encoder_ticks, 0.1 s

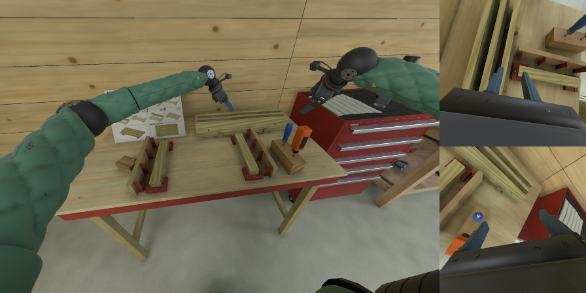R joints 90 84 -73 124 -110 75 -10, 696 -494 302, 65 -5 -76, 59 -60 55, 108. L joints 89 15 -84 74 -72 64 -35, 896 -197 200, -1 -60 -80, -100 1 0, 38. Torso joints 601. Base. Head -9 39. Camera 147 -19 551, 76 -12 -64, -16 -99 0
3071,2998,1217,3464,796,2902,1935,108,3066,2214,1091,2893,1227,2772,1654,38,601,0,0,2048,1946,2492

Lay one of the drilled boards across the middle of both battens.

3071,2998,1217,3464,796,2902,1934,108,3062,2202,1090,2878,1225,2770,1649,38,601,0,0,2048,1947,2492
